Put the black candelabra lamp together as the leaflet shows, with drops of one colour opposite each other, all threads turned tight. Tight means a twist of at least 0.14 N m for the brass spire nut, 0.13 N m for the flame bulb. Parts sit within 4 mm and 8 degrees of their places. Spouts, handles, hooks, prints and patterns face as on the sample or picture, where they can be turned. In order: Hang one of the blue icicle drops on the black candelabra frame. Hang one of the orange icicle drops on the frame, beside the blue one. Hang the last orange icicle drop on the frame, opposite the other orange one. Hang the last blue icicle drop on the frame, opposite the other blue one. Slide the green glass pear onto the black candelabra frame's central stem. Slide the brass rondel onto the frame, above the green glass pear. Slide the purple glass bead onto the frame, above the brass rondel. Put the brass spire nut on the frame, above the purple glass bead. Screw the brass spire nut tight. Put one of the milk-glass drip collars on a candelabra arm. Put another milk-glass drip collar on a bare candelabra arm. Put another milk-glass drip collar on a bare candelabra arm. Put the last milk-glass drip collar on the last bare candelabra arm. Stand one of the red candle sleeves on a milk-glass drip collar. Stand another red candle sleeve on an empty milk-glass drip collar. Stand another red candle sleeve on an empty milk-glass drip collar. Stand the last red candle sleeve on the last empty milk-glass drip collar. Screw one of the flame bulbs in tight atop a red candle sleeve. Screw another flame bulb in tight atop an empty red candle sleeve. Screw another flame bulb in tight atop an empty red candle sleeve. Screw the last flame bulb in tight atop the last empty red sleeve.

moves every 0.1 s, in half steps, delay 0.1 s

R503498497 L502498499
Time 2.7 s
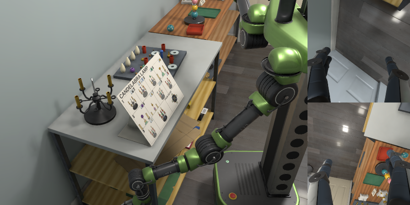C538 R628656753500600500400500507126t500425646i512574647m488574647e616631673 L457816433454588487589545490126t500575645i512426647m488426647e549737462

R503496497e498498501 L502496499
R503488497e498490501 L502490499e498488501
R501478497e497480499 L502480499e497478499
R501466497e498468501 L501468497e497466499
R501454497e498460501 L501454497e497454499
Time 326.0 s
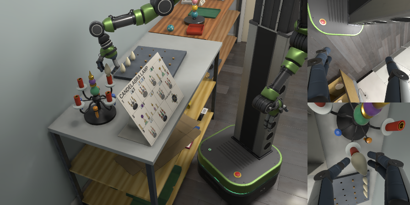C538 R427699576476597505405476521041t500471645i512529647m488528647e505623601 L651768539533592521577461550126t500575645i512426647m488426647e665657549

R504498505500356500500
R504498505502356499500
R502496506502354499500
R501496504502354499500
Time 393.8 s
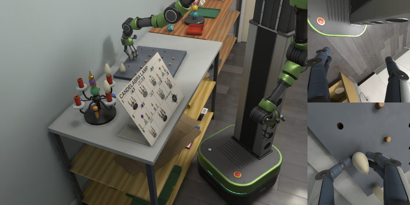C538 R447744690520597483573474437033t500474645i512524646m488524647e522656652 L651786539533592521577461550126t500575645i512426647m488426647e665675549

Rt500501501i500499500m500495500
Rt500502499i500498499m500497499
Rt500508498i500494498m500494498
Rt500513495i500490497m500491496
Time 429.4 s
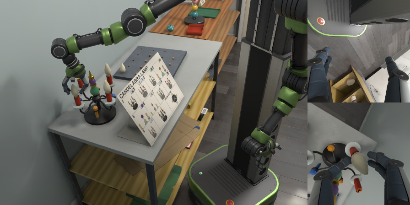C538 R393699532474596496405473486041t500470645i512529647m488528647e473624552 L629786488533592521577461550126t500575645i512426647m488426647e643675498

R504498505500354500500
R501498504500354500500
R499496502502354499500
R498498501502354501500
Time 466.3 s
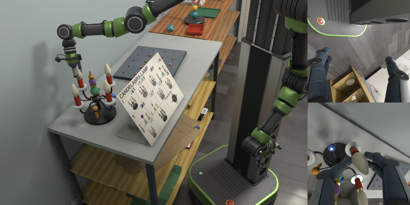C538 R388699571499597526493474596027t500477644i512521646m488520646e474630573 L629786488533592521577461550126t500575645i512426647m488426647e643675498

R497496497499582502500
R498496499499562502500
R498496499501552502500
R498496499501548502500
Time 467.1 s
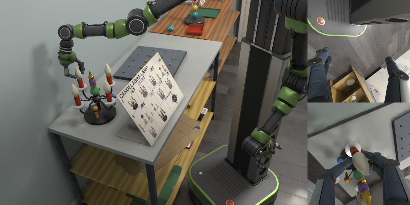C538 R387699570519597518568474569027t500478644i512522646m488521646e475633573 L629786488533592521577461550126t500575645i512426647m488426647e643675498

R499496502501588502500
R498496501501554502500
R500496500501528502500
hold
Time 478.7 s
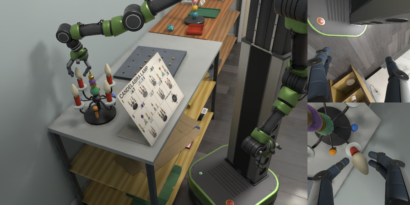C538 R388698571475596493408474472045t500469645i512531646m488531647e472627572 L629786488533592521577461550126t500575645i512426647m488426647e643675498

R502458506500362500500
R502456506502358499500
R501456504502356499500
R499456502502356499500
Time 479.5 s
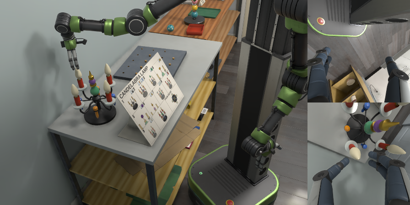C538 R388685572508596474528473408045t500469645i512531646m488531647e475632571 L629786488533592521577461550126t500575645i512426647m488426647e643675498

R502476499
hold
R504494499500496500500
hold
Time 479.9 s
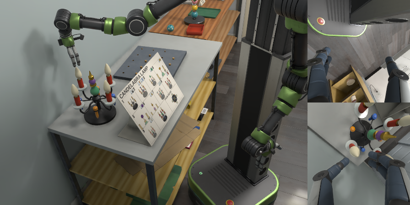C538 R388681572513597478548474416045t500469645i512531646m488531647e475633571 L629786488533592521577461550126t500575645i512426647m488426647e643675498

hold
R504472499t500495500i500505500m500505500
R504446499t500487500i500512500m500512500
R502426499
R504430499t500492500m500508500
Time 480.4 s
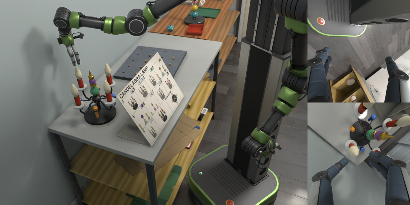C538 R388678572513597478548474416054t500464645i512535647m488535647e475632571 L629786488533592521577461550126t500575645i512426647m488426647e643675498

R504450499
hold
hold
hold
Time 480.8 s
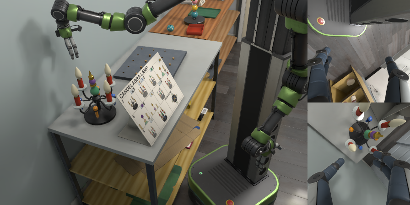C538 R388670572513597478548474416069t500456645i512542646m488542647e473630571 L629786488533592521577461550126t500575645i512426647m488426647e643675498

R504496501
hold
hold
hold
hold
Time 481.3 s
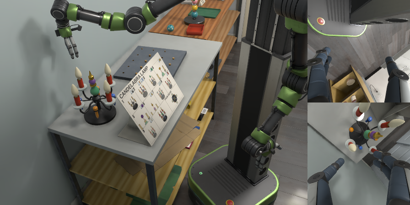C538 R388669572513597478548474416069t500456645i512542646m488542647e473630571 L629786488533592521577461550126t500575645i512426647m488426647e643675498

hold
hold
hold
hold
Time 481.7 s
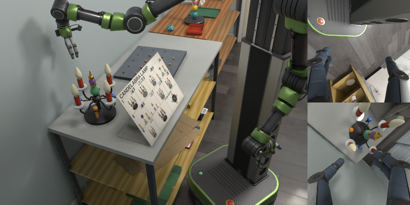C538 R388669572513597478548474416069t500456645i512542646m488542647e473630571 L629786488533592521577461550126t500575645i512426647m488426647e643675498

hold
hold
hold
hold
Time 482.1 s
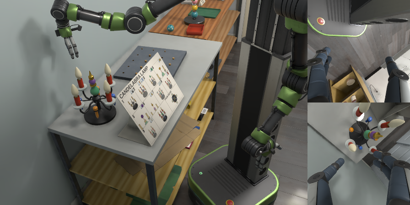C538 R388669572513597478548474416069t500456645i512542646m488542647e473630571 L629786488533592521577461550126t500575645i512426647m488426647e643675498

done
